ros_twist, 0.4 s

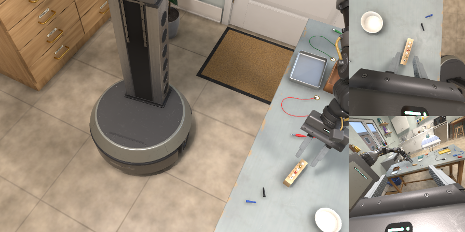R 470 -97 407, -10 99 -10, 98 8 -20, 110. L 369 702 76, 44 -15 -89, -33 -94 0, 33. Camera 850 483 867, -52 -18 -84, -33 94 0

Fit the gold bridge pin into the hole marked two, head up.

right_twist: {linear: {x: 0.000, y: 0.000, z: 0.000}, angular: {x: 0.00, y: 0.00, z: 0.00}}
right_gripper: {position: 0.110}
left_twist: {linear: {x: -0.039, y: 0.016, z: 0.121}, angular: {x: 0.00, y: 0.02, z: 0.00}}
left_gripper: {position: 0.050}
